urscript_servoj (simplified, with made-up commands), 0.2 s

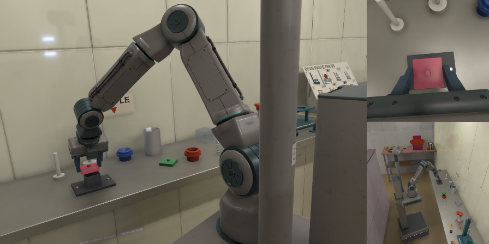R joints 11 28 41 114 -66 38 -91, 584 141 79, 48 -12 -87, -25 -97 -1, 57. Torso joints 528. Base. Camera -257 528 423, 69 -69 -24, -72 -70 -6
servoj([0.1923, 0.4823, 0.7114, 1.9812, -1.1498, 0.6679, -1.5823])
rq_move(123)
set_torso([0.528])
set_base([0.000, 0.000, 0.0000])

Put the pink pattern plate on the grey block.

servoj([0.1939, 0.4908, 0.7004, 1.9837, -1.1657, 0.6562, -1.5755])
rq_move(130)
